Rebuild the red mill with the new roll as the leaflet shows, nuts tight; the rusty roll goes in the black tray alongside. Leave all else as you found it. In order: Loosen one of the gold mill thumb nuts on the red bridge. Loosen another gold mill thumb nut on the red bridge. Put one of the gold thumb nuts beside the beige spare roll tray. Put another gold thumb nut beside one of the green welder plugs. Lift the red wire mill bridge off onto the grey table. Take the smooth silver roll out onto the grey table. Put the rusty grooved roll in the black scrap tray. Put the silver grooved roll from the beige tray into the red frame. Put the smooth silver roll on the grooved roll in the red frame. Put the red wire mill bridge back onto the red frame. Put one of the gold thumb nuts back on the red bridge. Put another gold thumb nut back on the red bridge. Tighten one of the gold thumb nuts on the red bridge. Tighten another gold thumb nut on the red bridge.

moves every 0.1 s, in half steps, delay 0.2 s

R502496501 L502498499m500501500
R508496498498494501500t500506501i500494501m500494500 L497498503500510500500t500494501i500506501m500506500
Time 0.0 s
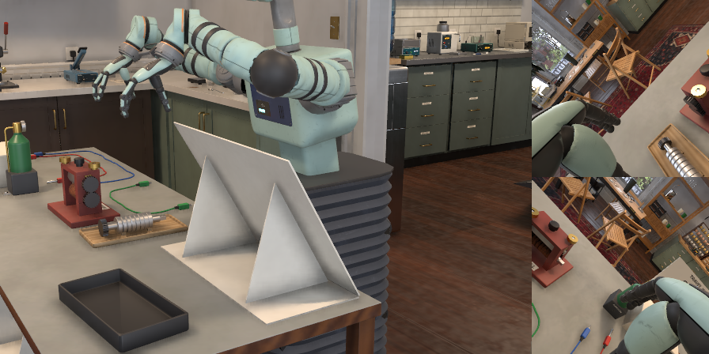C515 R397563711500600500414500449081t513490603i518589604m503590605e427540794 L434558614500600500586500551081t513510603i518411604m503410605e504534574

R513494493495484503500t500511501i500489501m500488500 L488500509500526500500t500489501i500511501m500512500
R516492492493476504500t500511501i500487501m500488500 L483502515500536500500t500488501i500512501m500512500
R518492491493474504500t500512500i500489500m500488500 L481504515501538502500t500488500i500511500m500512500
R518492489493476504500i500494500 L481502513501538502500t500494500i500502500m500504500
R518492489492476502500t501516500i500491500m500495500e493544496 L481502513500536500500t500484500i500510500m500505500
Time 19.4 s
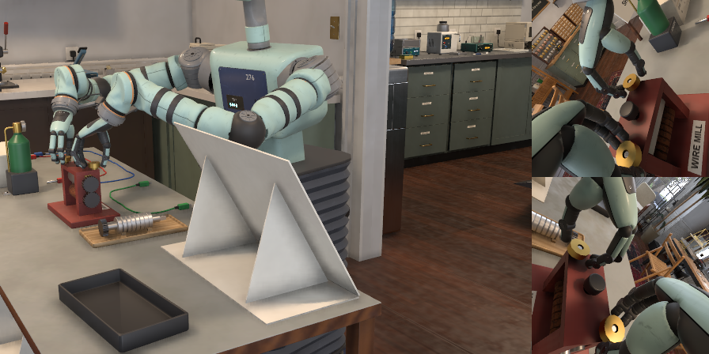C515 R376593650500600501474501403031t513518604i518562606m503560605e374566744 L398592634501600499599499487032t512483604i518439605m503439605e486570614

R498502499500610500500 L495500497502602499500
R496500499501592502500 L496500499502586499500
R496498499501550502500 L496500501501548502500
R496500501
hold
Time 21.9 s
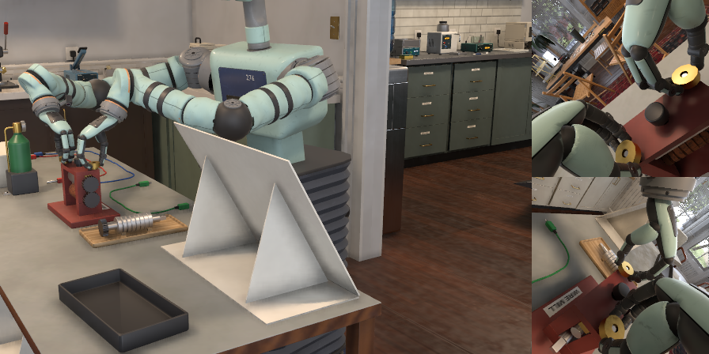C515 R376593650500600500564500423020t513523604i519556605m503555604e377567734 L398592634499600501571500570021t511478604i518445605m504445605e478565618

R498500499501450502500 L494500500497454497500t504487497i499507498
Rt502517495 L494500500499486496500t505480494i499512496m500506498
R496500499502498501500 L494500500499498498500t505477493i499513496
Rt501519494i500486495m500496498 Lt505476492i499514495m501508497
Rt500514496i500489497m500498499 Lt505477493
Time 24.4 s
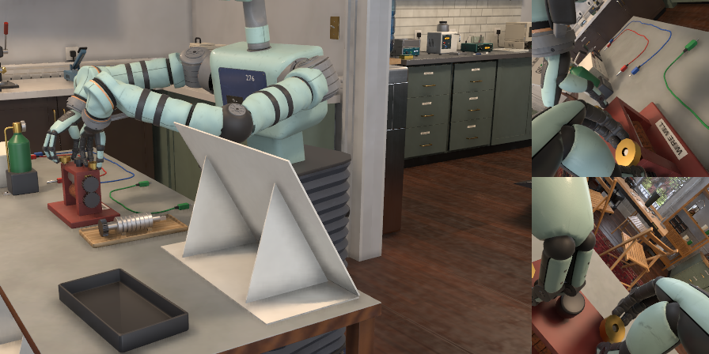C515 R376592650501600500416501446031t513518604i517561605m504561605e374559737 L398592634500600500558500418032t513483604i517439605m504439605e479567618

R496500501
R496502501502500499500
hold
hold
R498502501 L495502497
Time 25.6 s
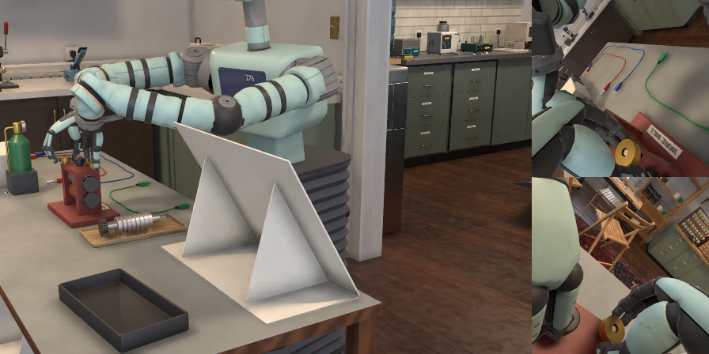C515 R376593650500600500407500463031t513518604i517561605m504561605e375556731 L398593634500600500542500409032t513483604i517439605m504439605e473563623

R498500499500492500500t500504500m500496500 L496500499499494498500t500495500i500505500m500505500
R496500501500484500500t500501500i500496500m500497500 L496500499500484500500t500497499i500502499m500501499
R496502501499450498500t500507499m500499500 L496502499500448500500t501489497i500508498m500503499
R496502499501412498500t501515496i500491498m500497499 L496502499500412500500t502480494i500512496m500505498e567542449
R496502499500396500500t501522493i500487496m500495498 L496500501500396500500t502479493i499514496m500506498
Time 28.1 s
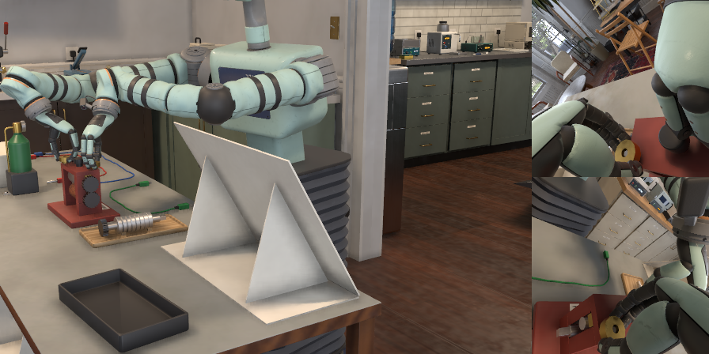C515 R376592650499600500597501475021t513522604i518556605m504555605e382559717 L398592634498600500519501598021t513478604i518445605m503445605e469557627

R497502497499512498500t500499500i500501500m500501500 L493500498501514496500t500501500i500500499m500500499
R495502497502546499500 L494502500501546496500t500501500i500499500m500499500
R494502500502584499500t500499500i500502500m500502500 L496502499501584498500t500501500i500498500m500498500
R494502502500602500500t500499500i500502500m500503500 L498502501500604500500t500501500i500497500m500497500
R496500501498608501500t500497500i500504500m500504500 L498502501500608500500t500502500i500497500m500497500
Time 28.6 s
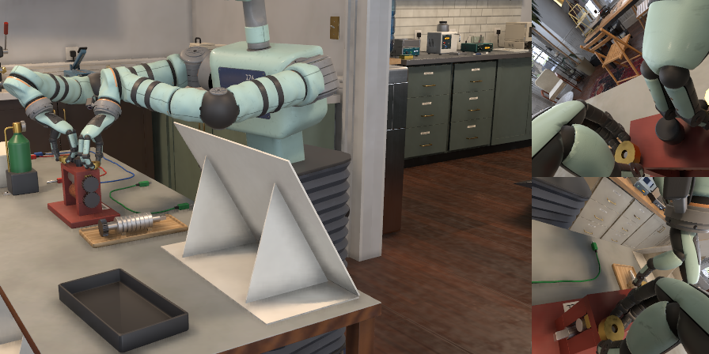C515 R376593649499600501588501452024t513520604i518558605m504556605e380561721 L397592634500600501543499590024t513480605i518443605m503444605e471559625

R496500501498610499500 L498502499500608500500
R497502503498608499500m500502500 L498500499502610499500
R496502501498606499500m500501500 L498500499502610499500m500499500
R498502501498608499500m500501500e496478507 L497502497502608499500i500499500m500499500
R498502501498608501500i499499500 L497502497502608499500m500499500
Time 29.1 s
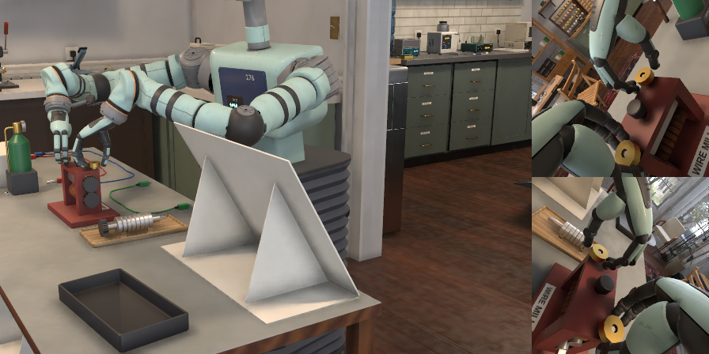C515 R376592650499600502505502400031t513517604i518562606m504560605e374563743 L398592634501600499599499511029t513482605i518440605m503441605e485568613

R496500501498608501500 L496500499502608499500
R496502501500608500500 L496500499502608499500
R496502501500606500500 L496502499502606499500m500499500
R496498499501572502500 L496500499502572501500
R496498499503528503500 L494500502501528502500
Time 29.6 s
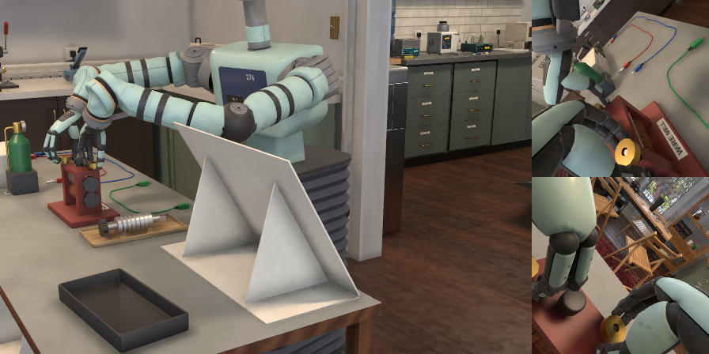C515 R376593650501600500424501435031t513517604i517561606m504561605e374557738 L398592634501600499569499427031t513483605i518439605m503440605e480566618

R498500501502506501500
hold
hold
L495500497499500498500
Rt500505500i500495500m500496500 Lt500495500i500504500m500504500
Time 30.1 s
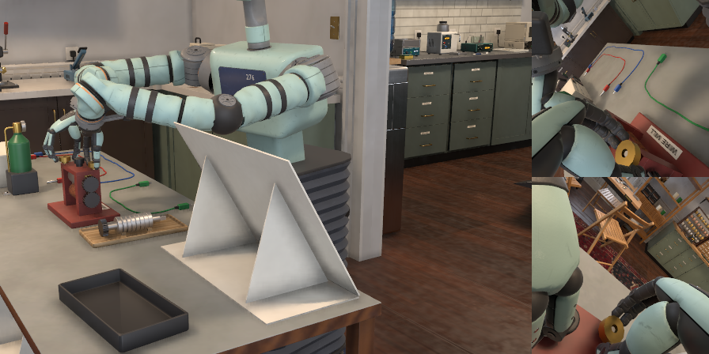C515 R376592650500600500407500463031t513517604i517561606m504561605e375553731 L398592634499600500542500409031t513483605i518439605m503439605e473562623

R496502499500496500500i500494500 L496502499499498498500
R496502501499494498500t500505500m500496500 L496502499500494500500t500495500i500504500m500504500
R496502501499494498500t500504499i500497499m499500500 L496502499500492500500t500498499i500501500m501500500
R496502499500476500500t501512497i500492497m500498499 L494502500500476500500t500492498i500504499m500501500
R496502499500436500500t502520493i500486495m500496498 L494502500499436498500t501490497i500505498m500501499
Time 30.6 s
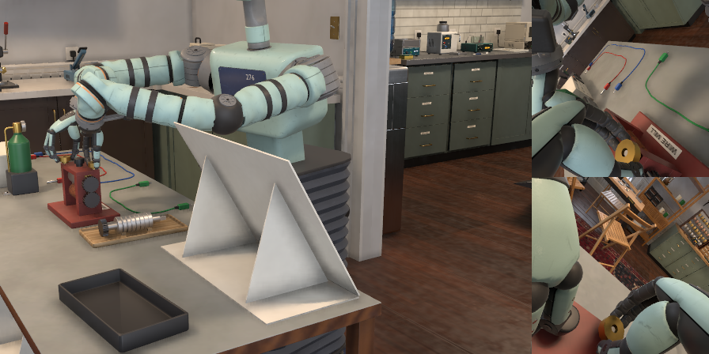C515 R376592650500600500408500460024t513520605i517557606m504557605e375554732 L398592634500600500544500410024t513479605i518442605m503443605e474562622

R496502499501406498500t502522492i500486495m500495498 L496500499499404498500t501489497i499507498m500503499e569538447
R496502499500394500500t502522493i499485496m500495499 L496500501500394500500t502488497i499508498m500503499
R496502499498392499500i499485495 L494500502501394502500t502486496i499510498m500504499
R496502499498390499500i499484495 L494500502501394502500t503484495i499511497m500504499
R494502500499390498500 L494500500502392501500t503481494i499512497m500504499
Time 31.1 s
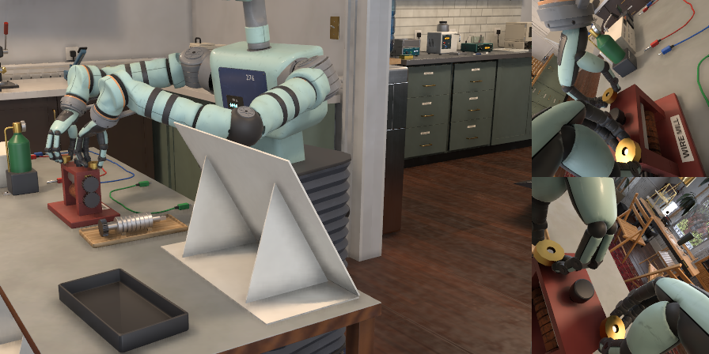C515 R376592650500600501457501409021t513523604i518556605m503555604e373559743 L398592634501600499593498463022t512477604i518443605m503444604e484568614

R495502497499392498500 L494500500502392499500t504479493i499513496m501505498
R495502497499392498500 L494500500500392500500t504478493i500514496e468480519
R497502497500392500500 L493500498500390500500
R497502497500392500500 L493500498499390498500
R498502499500392500500 L493500498497392497500
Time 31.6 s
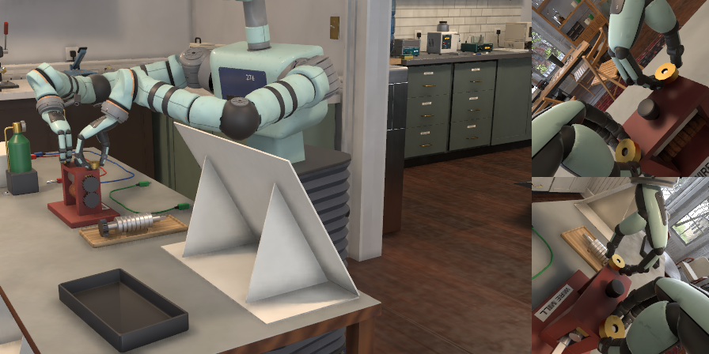C515 R376592650500600501547501412020t513523604i517556605m503555604e375564739 L398592634500600501586499551021t512477604i518444605m504444604e482563614

R498502499500408500500t501520493i500485495 L491500498498410499500
R497500497502450501500 L493500498498450499500t506478492
R497502497502484501500
R498502499t501519494i499486496 Lt508477492i498512496
hold
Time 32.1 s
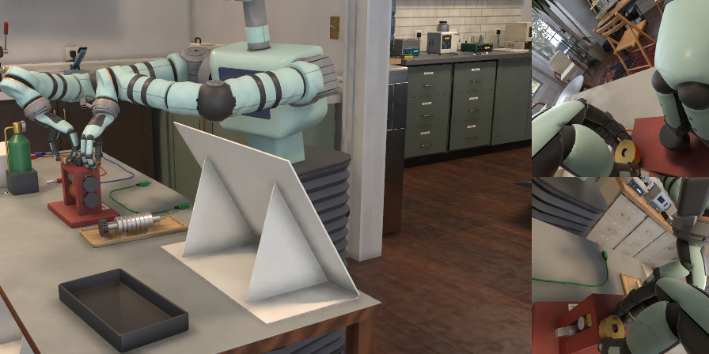C515 R376592650500600499597500475020t513523604i518556605m503555604e382558717 L398592634499600501520499598021t510478604i519445605m504444604e469555626

L496502499500500500500
hold
hold
hold
R496502499502508499500t501514496i499491497m500498499 L493500498499506496500t504484495i500510497m500503499
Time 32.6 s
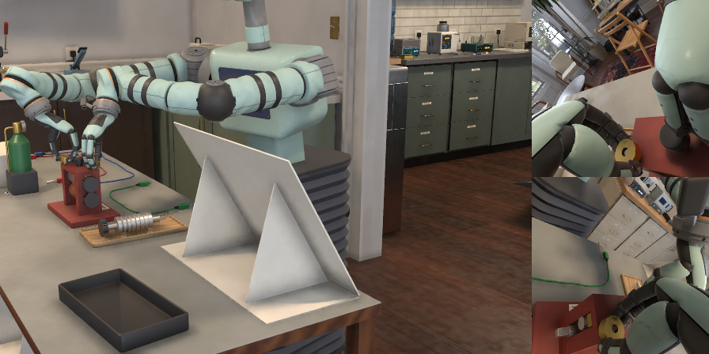C515 R376592650500600499597500476021t513522604i518556605m503555604e382558717 L398592634498600501519500598021t513477604i517444605m504445604e469555626

R496502499502520499500t500504499i500497499m500499499 L493500498499518496500t501495499i500503499m500501500
R496502499501554502500t500499500i500501500m500501500 L493500498501554498500t500501500i500499500m500499500
R496502499501588502500t501499500i500501500m500501500 L494502500501590498500t500501500i500499500m500498500
R496502501500604500500t501498500i500502500m500502500 L496502499499604498500t500501500i500498500m500498500
R496502501499608498500t501498500i500502500m500503500 L498500499499610498500t499502500i500497500m500498500
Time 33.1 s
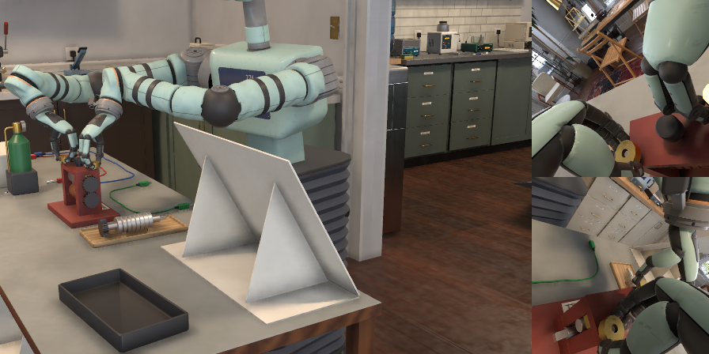C515 R376592650499600501586501449024t512520604i518557605m503555604e380560723 L398592634499600501546499589024t513479604i517443605m504443604e472558623

R496502501498608499500t500497500i500503500m500504500 L498502499500610500500t499502500m500498500
R496500501498608499500 L497502497500610500500i500499500m500499500
R496502501498606499500m500502501 L497502497500610500500
R496502501498606501500 L497502497502608499500t500501500m500499500
R498502501500606500500m500501501 L497500497502608499500i501499500m500499501
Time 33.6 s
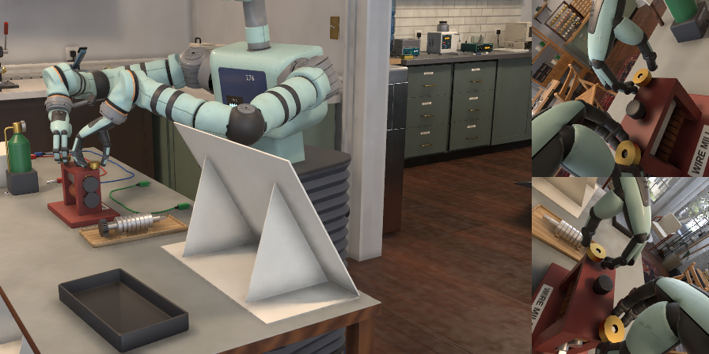C515 R376592650500600502501502400030t513517604i518561605m503560604e373561744 L398592634501600499600499507029t513482605i517440605m504441604e485567613

R496500501500608500500 L497500497502610499500m500498501
R496500501500608500500 L495500497502608499500
R496500499501600502500 L496500499502600499500
R496500499501562504500 L496500501502562501500
R496500501501522504500 L494500502500522500500
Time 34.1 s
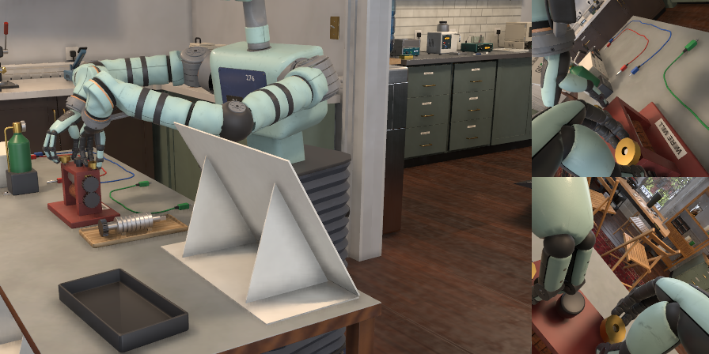C515 R376592650502600500416501445032t513517604i518561605m503561605e373553738 L398592634501600500558499419031t513482605i518439605m504439605e479565618

hold
hold
L496502499500500500500
hold
Rt500505500i500494500m500495500 Lt500495500i500504500m500505500
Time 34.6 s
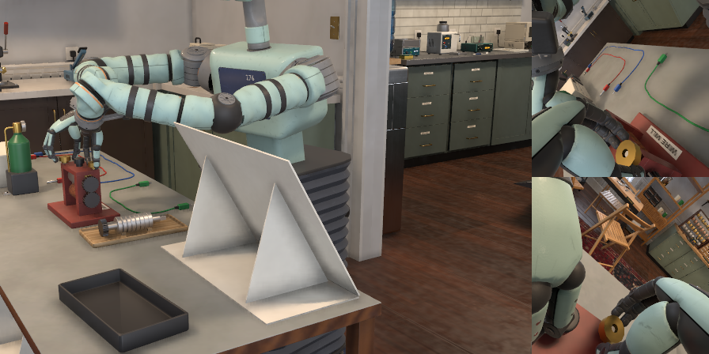C515 R376592650500600500408500461032t513517604i518561605m503561605e375550732 L398592634500600500542500409031t513482605i518439605m504439605e473562623

R498500499499498498500 L496502499500496500500
R498500499499496498500t500505500 L496502499500494500500t500495500i500504500m500505500
R496502501502492499500m500499499 L496500499500492500500t500498500i499500500m500501500
R496502501502468499500t501508498i499494498m500498499 L494500500499470498500t501490498i500505499m500503499
R496502499499430498500t501514496i499490497m500496498 L494502500499428498500t502482494i499510497m500506497
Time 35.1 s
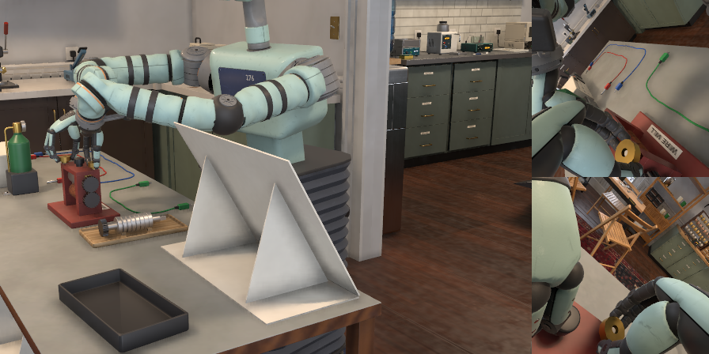C515 R376592650500600500409500459024t513520605i518557606m503556605e375550732 L398592634500600500545500411024t513479605i518442605m504443606e474562622

R496502501499402498500t501517494i499488496m501495498 L496502499500402500500t502478492i500514496m500507497
R496502501500392500500t501519494i500487496m501495498 L496500501501394502500i499513496e563522455
R494502500498390501500t501520493i500485495m501494498 L494500502500392500500t502478493i499515496m500507498
R494500500498392499500 L494500502502392499500
R493500498499392498500e506526484 L494500500502392501500t503478492
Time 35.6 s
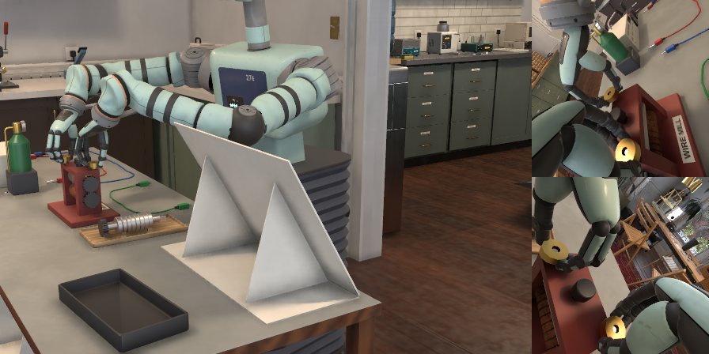C515 R376592650499600502462502407021t514523604i518556605m504555604e373556743 L398592634501600499594499467020t512476604i518443605m503444605e485567613

R495502497499392498500 L494502500500392500500t503479493i499513496
R495502497499392498500 L493502498500392500500t503483495i499510497m501505499
R495500497499392498500 L493502498500390500500t503486496i499508498m501504499
R497500497499390498500 L493500498499390498500t502488497i499506498m501503499
R497502497500390500500t500518494i498486496 L493500498499392498500t502491498i500505499m500502499
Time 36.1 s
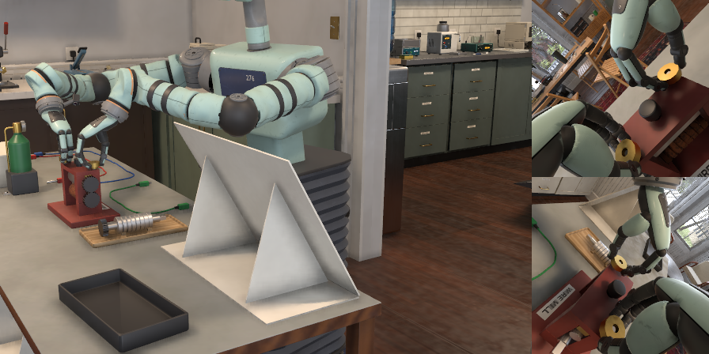C515 R376592650499600501559501419020t514523604i519556605m504555605e374562738 L398592634500600501578499563020t512477604i518444605m503445605e482561614

R497500497500416500500 L493500498498416499500t502491498i500504499
R497500497500460500500 L493500498497460497500t503490497i500505499
Rt499516495i499487496m500495498 Lt504488497
Rt499515495i499488496m500496498 L496500499499498498500t504485496i499506498m501503499
Rt499514496i499489497m500496499 Lt505480494i499510497m501505498
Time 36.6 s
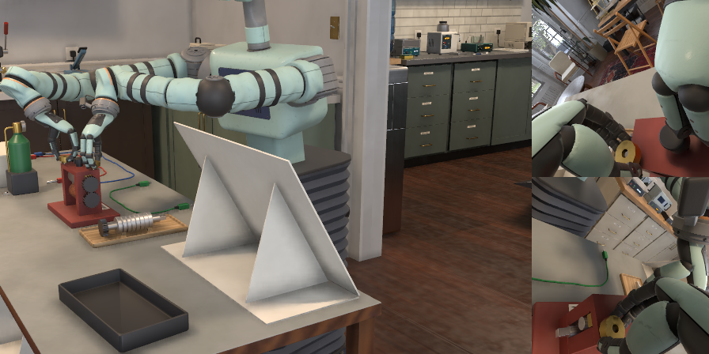C515 R376592650500600499597500475020t514523604i518556605m504555605e382557718 L398592634499600500520500598022t511478604i518444605m503445605e469553626

Lt504478493i499512496m500506498
R497500497500502500500t499507498i500495498m500498499 L493500498499504498500t502489497i500506498m500503499
R497502497500508500500t500501500i501500500m500500499 L493500498499510498500t500501500i501500500m500499500
R495502497502534499500t500499500i500501500m500501500 L496502499501534498500t500501500i500499500
R496502499502572499500t500499500i500502500m500502500 L496502499501574498500t500501500i500498500m500498500
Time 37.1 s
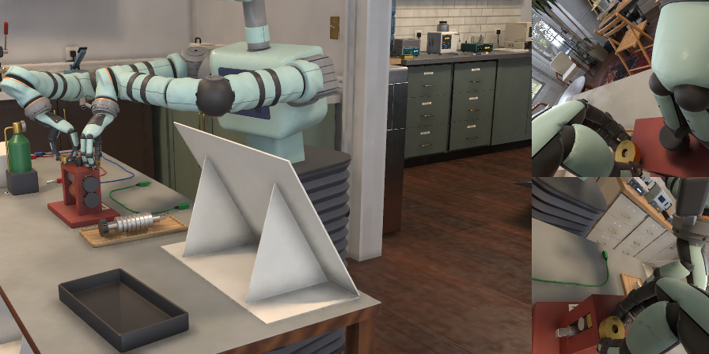C515 R376592650500600500597500474021t514522604i518556605m503555605e382557717 L398592634499600500520500598021t512478604i518444605m503445605e468553626

R496502501500598500500t500499500i499502500m500503501 L496502499502600499500t500502500i500497500m500498500
R496500501498608501500t500498500i500503500m500504500 L498500501500608500500t499502500i500497500m500497500
R496500501498610499500t500497500 L498500501500608500500t499503500m500497500
R496502501498608499500t500498500i500502500 L498502499500608500500t500502500
R497502503498608499500 L497502497500610500500i500499500m500498500
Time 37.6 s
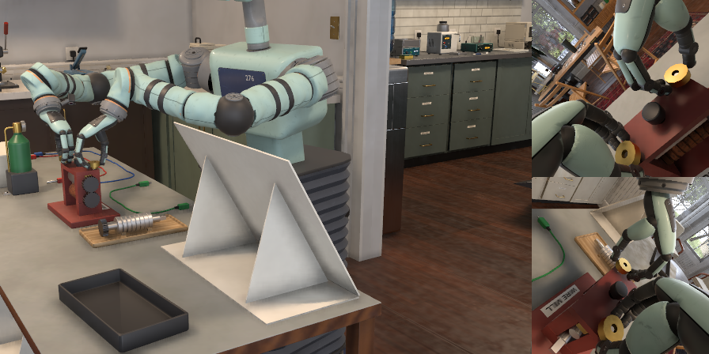C515 R376592650499600502550502413028t514519604i518560605m503559605e375562736 L398592634500600500584500555028t512482605i518441605m503441605e480561616

R498502501498606499500m500501501 L497502497502610499500t501500500
R498502501498606501500t499500500 L497502497502608499500
R496500501500608500500m500501501 L497502497502608499500
R496500501500610500500 L496500499502608499500
R496500501500610500500 L494500500502608499500
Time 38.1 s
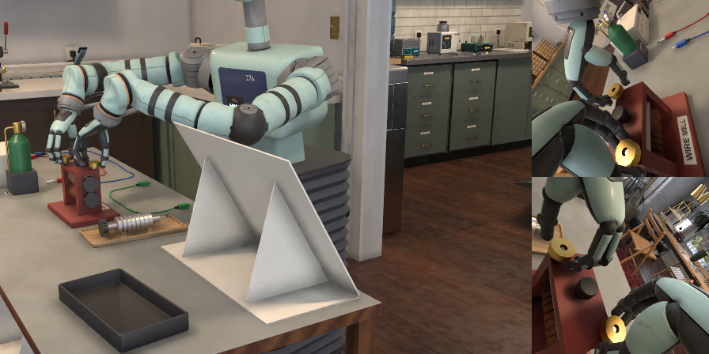C515 R376592650500600501453501412031t513517604i518561605m503560605e372555745 L398592634501600499590499457031t512483605i518439605m503439605e486567612

R496500499501584502500 L496500499502584499500
R496500499501540504500 L496500501500540500500
L496500501500510500500
R498500501
hold
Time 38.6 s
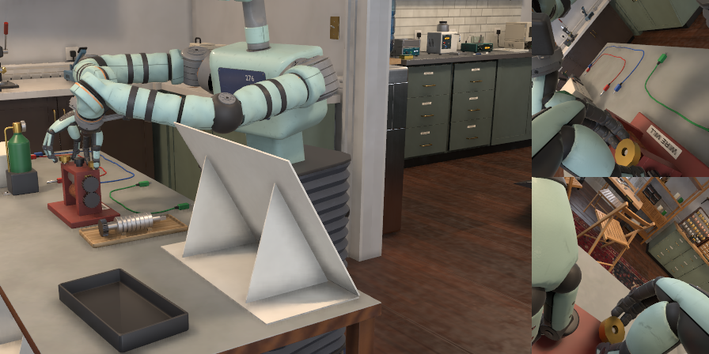C515 R376592650500600500407500463031t513517604i518561605m503561606e375549732 L398592634500600500542500409031t512483605i518439605m503439605e474561622

hold
R496502499499498498500t500502500i500497500m500497500 L494502500498498501500t500496500i499502500m500503500
R498502501499496498500t500505500i500494500m500494500 L494502500498494501500t500494500i499504500m500505500
R498502501500494500500 L496500499499492498500t500494500
R496502501500484500500t500504500 L496500499499486498500i500504500m500504500
R496502499501450498500t500504499i499496499m500499499 L494502500500450500500t501492498i500504499m500501499
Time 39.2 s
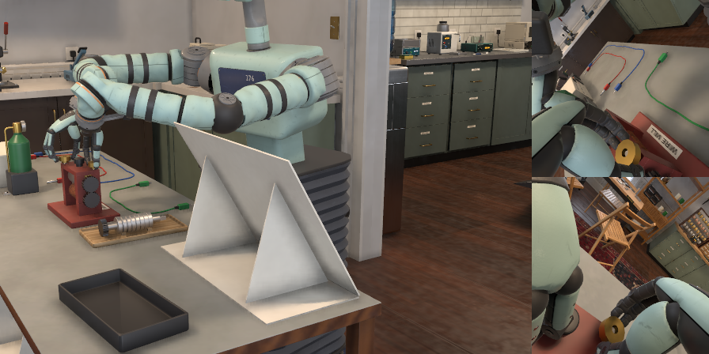C515 R376592650500600500408500461027t513519604i518559606m503558606e375549732 L398592634500600500543500410026t513480605i518441605m503441605e474562622

R496502499501412498500t501513497i499491497m500496498 L496502499500412500500t502484495i500509497m500504498e569536447
R498502501500394500500t502520493i499486495m500494497 L496502501500396500500t503477492i500513496m500505498
R496502501498392501500t501521493i500485495m500493497 L494500502501392502500
R494500500498392499500t501521493i500484495m501492497 L494500502502392501500t504478492i499514496m501506498
R494500500499392498500 L494500502502394501500
